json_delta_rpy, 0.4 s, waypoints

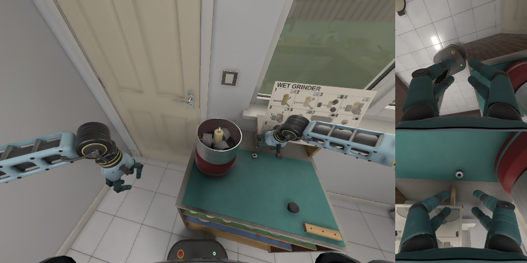R 528 -344 1026, 39 -6 -92, 17 98 0, 41, tips 18 -28 131, 19 29 131, -19 29 131, -19 -28 131. L 335 241 1081, 1 0 -100, 86 -51 1, 26, tips 18 21 131, 19 -21 131, -19 -21 131, -19 21 131. Base. Camera 132 -1 1544, 68 -1 -73, -1 -100 0

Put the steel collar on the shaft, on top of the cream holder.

{"right": {"position": {"x": 67.3, "y": -16.9, "z": -138.7}, "rotation": {"roll": -0.4, "pitch": -0.8, "yaw": -0.2}, "thumb": {"thumb_x": 0.0, "thumb_y": -0.2, "thumb_z": 0.0}, "index": {"index_x": 0.0, "index_y": 0.7, "index_z": 0.3}, "middle": {"middle_x": 0.0, "middle_y": 0.3, "middle_z": 0.1}, "ring": {"ring_x": 0.0, "ring_y": -0.3, "ring_z": 0.0}}, "left": {"position": {"x": 0.4, "y": 0.2, "z": -0.3}, "index": {"index_x": 0.0, "index_y": -0.1, "index_z": 0.1}, "middle": {"middle_x": 0.0, "middle_y": -0.6, "middle_z": 0.1}, "ring": {"ring_x": 0.0, "ring_y": 0.7, "ring_z": 0.1}}, "base": {"forward": 0.0, "left": -0.1, "turn_left": 0.0}}
